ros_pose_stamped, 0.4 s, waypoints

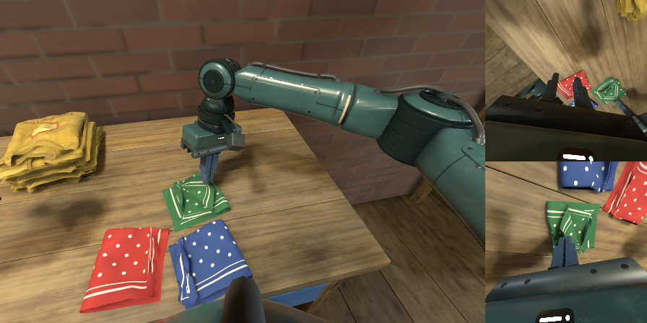R 448 79 884, -15 21 -97, -65 72 26, 2. L 281 347 1000, 7 -5 -100, 83 -55 9, 29. Base. Head 0 42. Camera 113 0 1227, 74 0 -67, 0 -100 0
right_pose: {position: {x: 0.4478, y: 0.0791, z: 0.8839}, orientation: {x: 0.356, y: -0.926, z: -0.125, w: 0.035}}
right_gripper: {position: 0.0015}
left_pose: {position: {x: 0.2811, y: 0.3475, z: 1.0003}, orientation: {x: 0.879, y: 0.475, z: 0.020, w: 0.040}}
left_gripper: {position: 0.0285}
base: {forward: 0.0000, left: 0.0000, turn_left: 0.000}
head: {pan: 0.001, tilt: 0.733}

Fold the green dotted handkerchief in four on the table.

right_pose: {position: {x: 0.4354, y: 0.0899, z: 0.8923}, orientation: {x: 0.340, y: -0.936, z: -0.086, w: 0.003}}
right_gripper: {position: 0.0000}
left_pose: {position: {x: 0.2811, y: 0.3475, z: 1.0004}, orientation: {x: 0.879, y: 0.475, z: 0.020, w: 0.040}}
head: {pan: 0.001, tilt: 0.736}
